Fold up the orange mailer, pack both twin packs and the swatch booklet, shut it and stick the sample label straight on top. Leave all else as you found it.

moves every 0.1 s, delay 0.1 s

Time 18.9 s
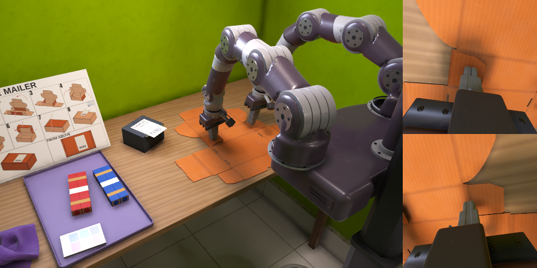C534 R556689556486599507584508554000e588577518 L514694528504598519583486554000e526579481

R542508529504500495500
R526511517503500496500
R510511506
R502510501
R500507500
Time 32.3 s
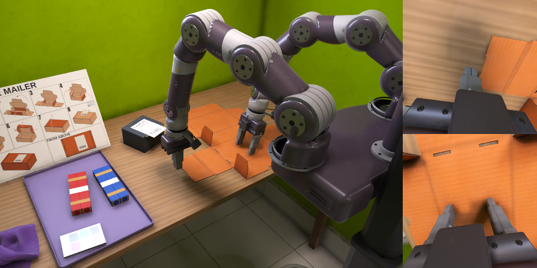C534 R542694514481597488445499584063e578576502 L482687475500600500583500555000e500564458

hold
L507513506
L513525511
L510523509
L504515503
L504508503
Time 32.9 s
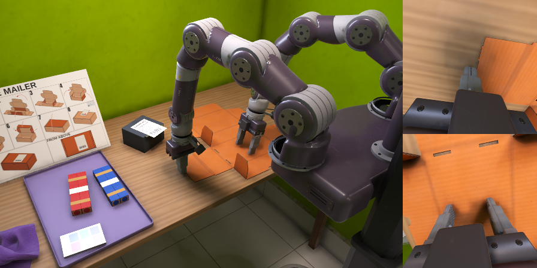C534 R542694514481597488445499584063e578576502 L486695478500600500583500555000e501571462

L506502504
L506499504
L505495503501500499500
L505489503503500496500
L506486503505500492500
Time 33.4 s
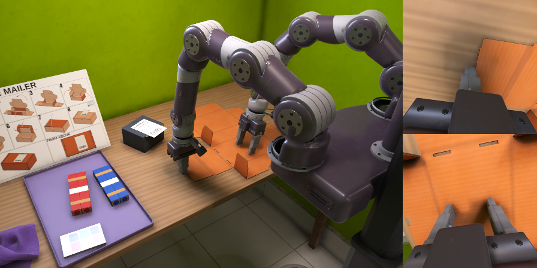C534 R542694514481598489445499584063e578576502 L486696478500600500583500555000e502572463

L508484503509500485500
L511483505514500480500
L515484507522499476500
L517488509527497474500
R500500501500500500500 L498501500496500504500
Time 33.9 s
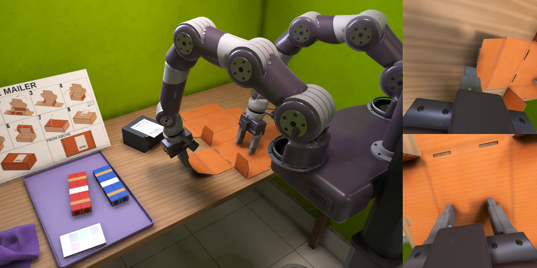C534 R543694514481598489445499583064e578576502 L490687480529593521578465552000e495569452

L493506496484502514500
R502500501
L502498499
hold
hold
